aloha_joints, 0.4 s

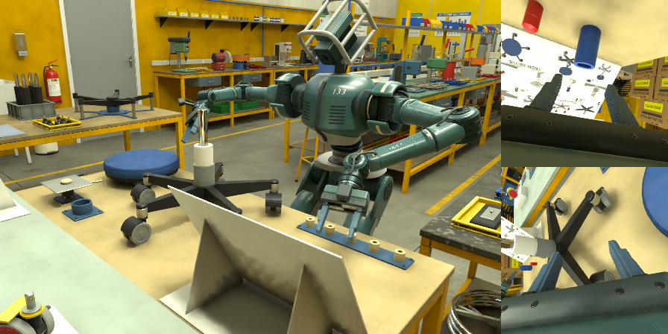R joints 104 105 -103 122 98 -39 -149, 435 -394 213, 73 34 -59, -7 -82 -57, 71. L joints 95 62 -116 108 22 -55 -86, 586 354 123, 80 22 -56, -27 96 0, 66. Torso joints 291. Base. Camera 1350 791 556, -70 -65 -30, -69 73 1
[1.655, 1.079, -2.027, 1.877, 0.391, -0.961, -1.497, 0.60, 1.811, 1.840, -1.801, 2.127, 1.703, -0.675, -2.593, 0.65, 0.291, 0.000, 0.000, 0.000]

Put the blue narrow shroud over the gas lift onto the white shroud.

[1.581, 1.012, -2.024, 1.748, 0.333, -0.888, -1.450, 0.60, 1.811, 1.840, -1.801, 2.127, 1.704, -0.675, -2.594, 0.65, 0.291, 0.000, 0.000, 0.000]
